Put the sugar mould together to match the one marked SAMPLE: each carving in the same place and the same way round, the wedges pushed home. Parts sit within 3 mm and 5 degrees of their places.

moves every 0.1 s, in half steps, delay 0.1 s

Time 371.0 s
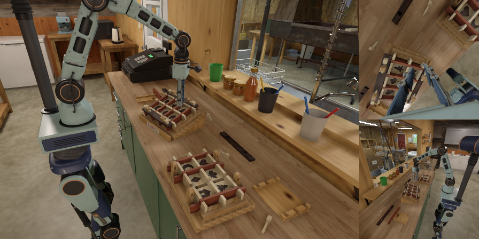C530 R500613497500600501476501403032e422506478

R464500616501530501500
R464500616501530501500
R462500615500528500500
R462500615500528500500
R464502613501528501500
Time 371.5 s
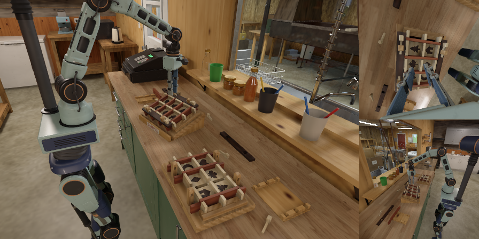C530 R490612529500600500450500414032e420508489

R465500615503528500500
R464500616501528499500
R462500615500526500500
R464502616501526501500
R464502616503526500500
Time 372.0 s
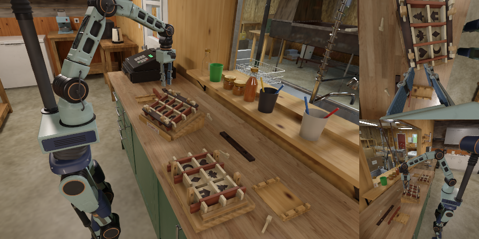C530 R480612561500600500429500430032e420514504

R464502616501524499500
R462506615501522499500
R464520613503522500500
R465534609503520500500
R471558598501518501500
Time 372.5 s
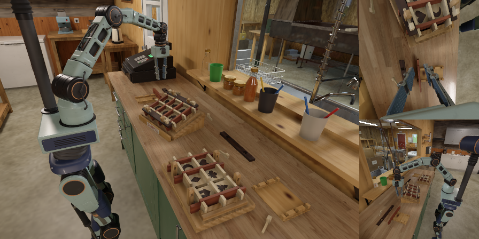C530 R470614593500600500415500448032e420527523

R475580579500516500500
R486592551501514499500
R494586525504510499500
R500566508503506500500
R501540501
